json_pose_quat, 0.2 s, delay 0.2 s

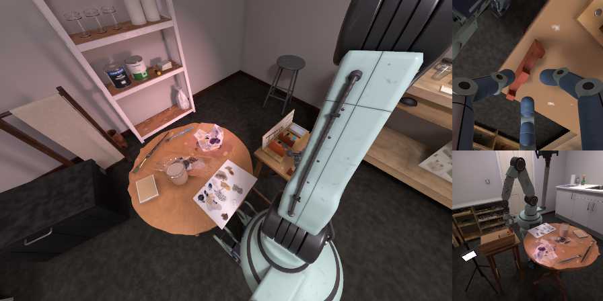R 17 -307 54, 0 0 -100, 13 -99 0, 35, tips 0 -25 147, 22 12 147, -22 13 146. Base. Head -45 55. Camera 31 160 665, 41 -41 -82, -71 -71 0
{"arm": {"position": [0.017, -0.307, 0.054], "rotation": [0.000, -0.998, -0.064, 0.002], "gripper": 0.035, "thumb": [0.000, -0.025, 0.147], "index": [0.022, 0.012, 0.147], "middle": [-0.022, 0.013, 0.146]}, "base": [0.000, 0.000, 0.000], "head": [-0.785, 0.961]}

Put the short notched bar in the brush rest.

{"arm": {"position": [0.013, -0.307, 0.019], "rotation": [0.000, -0.998, -0.068, 0.001], "thumb": [0.000, -0.026, 0.146]}, "head": [-0.783, 0.961]}
